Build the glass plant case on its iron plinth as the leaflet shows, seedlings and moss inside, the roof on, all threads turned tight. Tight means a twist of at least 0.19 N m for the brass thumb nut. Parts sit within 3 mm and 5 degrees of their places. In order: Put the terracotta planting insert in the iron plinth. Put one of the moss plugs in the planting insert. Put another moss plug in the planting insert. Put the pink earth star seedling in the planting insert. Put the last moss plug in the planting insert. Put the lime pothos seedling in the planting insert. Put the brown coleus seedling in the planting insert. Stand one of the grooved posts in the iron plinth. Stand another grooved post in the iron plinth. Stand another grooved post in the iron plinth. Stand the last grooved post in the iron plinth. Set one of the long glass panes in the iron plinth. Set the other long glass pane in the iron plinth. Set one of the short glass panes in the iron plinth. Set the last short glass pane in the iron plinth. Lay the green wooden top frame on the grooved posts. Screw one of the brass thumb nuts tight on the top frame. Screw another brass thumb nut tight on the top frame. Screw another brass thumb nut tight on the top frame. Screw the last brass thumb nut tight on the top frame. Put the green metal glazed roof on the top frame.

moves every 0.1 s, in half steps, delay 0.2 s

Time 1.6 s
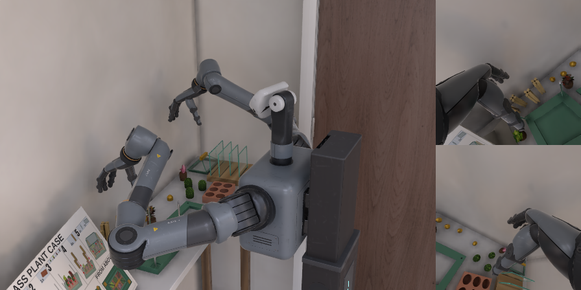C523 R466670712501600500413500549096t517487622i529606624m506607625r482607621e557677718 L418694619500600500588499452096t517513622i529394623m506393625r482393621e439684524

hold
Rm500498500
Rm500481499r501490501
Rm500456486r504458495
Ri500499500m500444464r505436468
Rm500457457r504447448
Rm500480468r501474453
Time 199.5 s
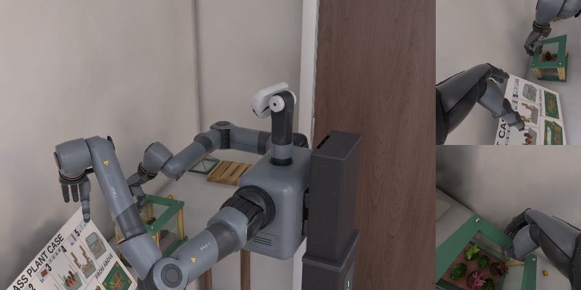C523 R424712626502600500409502542024t516525623i525566624m506566624r486543557e500677689 L405671553500600500536500407096t517513622i529394623m506393625r482393621e463685491

R500500500
hold
R501498501
R501494501
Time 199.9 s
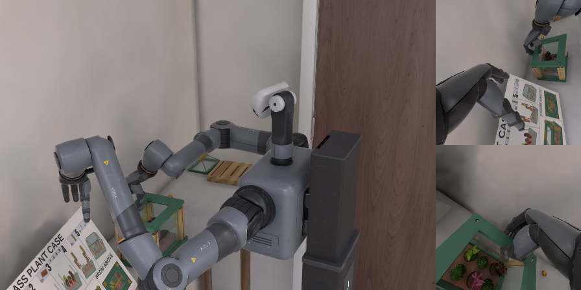C523 R424712626502600500409502542024t516525623i525566624m506566624r486543557e500677689 L405671553500600500536500407096t517513622i529394623m506393625r482393621e463685491

hold
R500500500499500499500
R501504501
R501508501
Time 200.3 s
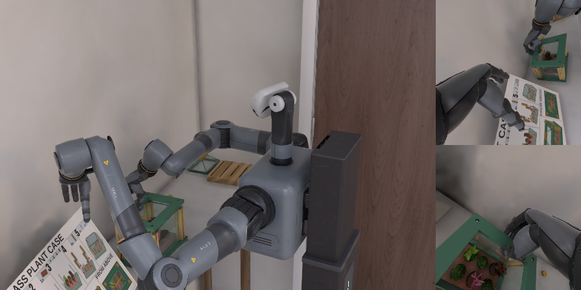C523 R424712627502600500409502542024t516525623i525566624m506566624r486543557e501677689 L406671553500600500536500407096t517513622i529394623m506393625r482393621e463685491

R500508500
R500508500
R500508500
R500508500
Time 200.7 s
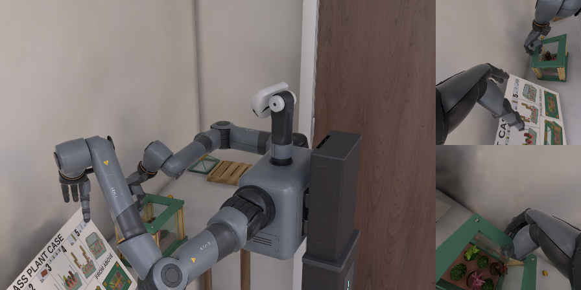C523 R424714627503600499409503541024t516525623i525566624m506566624r486543557e501678689 L406671553500600500536500407096t517513622i529394623m506393625r482393621e463685491

R500506500
hold
hold
hold
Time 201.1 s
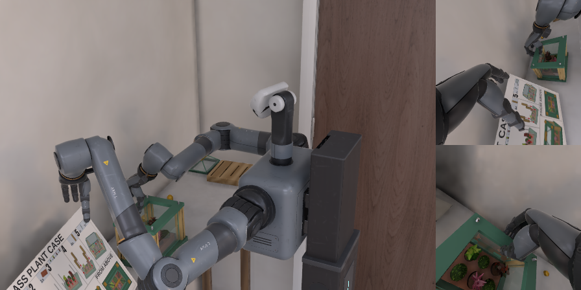C523 R424715627503600499409503542024t516525623i525566624m506566624r486543557e501679689 L406671553500600500536500407096t517513622i529394623m506393625r482393621e463685491

hold
R501500501
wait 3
Rt502515496i500493498m500493497 L489500478
Rt500499500i500499500m500499500 L474500453
R500500500i500501500m500501500 L462500430e513480488
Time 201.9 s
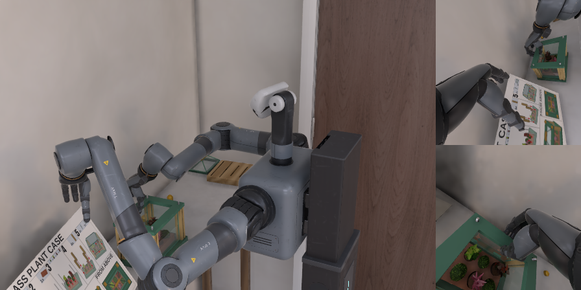C523 R424715627503600499409503542025t517525623i525566624m506566624r486543557e501679689 L405671551500600500536500407096t517513622i529394623m506393625r482393621e463685491

Rt500499500i500502500m500502500 L454498415e516470485
Rt500499500i500503500m500503500 L461498423e507478493
R501498501t500498500i500503500m500503500 L471500443e504476496
R500486503t500494500i501507500m500507500r500499504 L483498472
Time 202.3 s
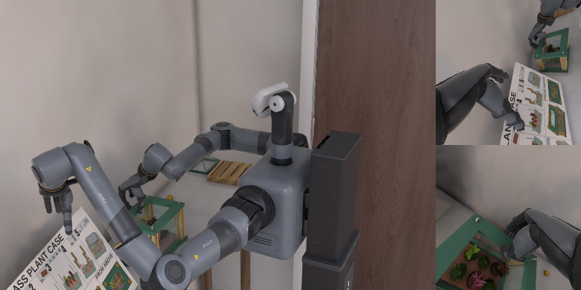C523 R424715627503600499409503541030t516523624i525568624m506568624r486543557e501679689 L396671534500600501536501407096t517513622i529394623m506393625r482393621e465681489

R498470507500494500500t500496500i500505500r500498506
R498460518504480499500i500504500r500497507 L500498500
R498462531507466499500r500499505
R497472545507452499500r500500504
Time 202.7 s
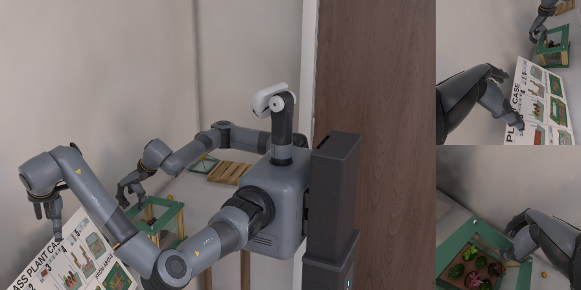C523 R424710629504600501406503535040t516518624i526574624m506575624r487541562e502677691 L394671531500600500536500407096t517513622i529394623m506393625r482393621e466679488

R495484558508440501500e548494551
R495494563510434502500r500500502e552498550
R496502562510434502500e550504544 L501500501
R496520559510436505500e546514537
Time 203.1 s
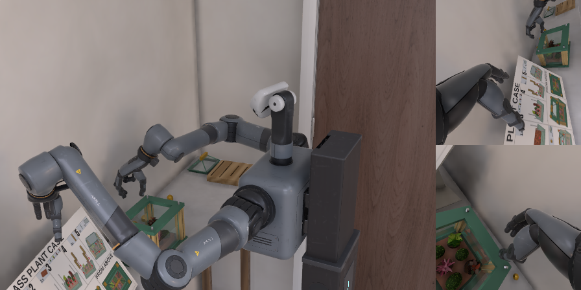C523 R423706641501600509400502493041t516518624i526575624m506575624r487540566e511675700 L393671531500600500536500407096t517513622i529394623m506393625r482393621e466678488

R494538556510438505500e542522529
R493566552507446505500e531530520
R490590546505456506500e526538514
R488602540504464504500
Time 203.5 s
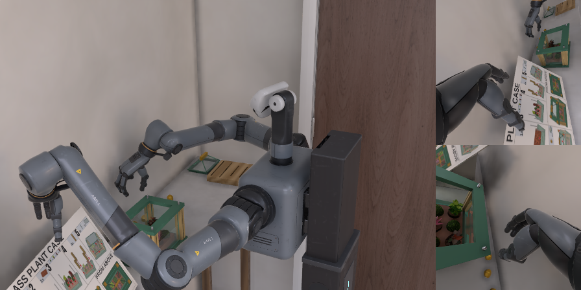C523 R421717654492599514416501446041t516518624i526575624m506575624r487540566e520679707 L394671531500600500536500407096t517513622i529394623m506393625r482393621e466679488

R485602535504470504500
R487588528503476503500
R490564519503482503500
R495532510
